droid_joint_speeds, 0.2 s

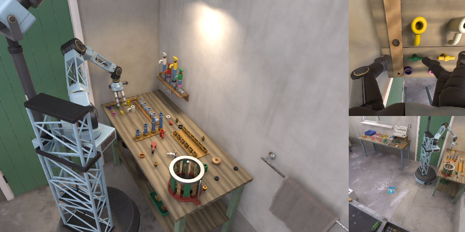R joints -46 58 -39 91 47 47 118, 744 259 72, 0 1 -100, -64 -77 -1, 82, tips 0 -54 176, 30 124 157, 0 51 178, -30 124 157. Torso joints 526. Base. Camera -801 -874 1291, 75 29 -59, 39 -92 5

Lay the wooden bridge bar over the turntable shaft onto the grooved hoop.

[0.03, 0.21, -0.10, -0.27, 0.09, 0.19, 0.61, 0.55, 0.000, 0.011, -0.003, 0.000, 0.000, 0.000, 0.000, -0.028, -0.003, 0.000, 0.000, 0.000, 0.000, 0.000, 0.000, 0.00]
